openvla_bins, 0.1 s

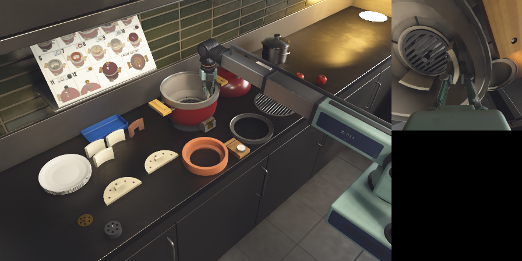R 59 -179 1574, 2 76 65, 98 -14 13, 13. Base. Camera 1028, 0 -76 -65

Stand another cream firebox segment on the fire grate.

128 129 129 128 128 128 0 128 128 128
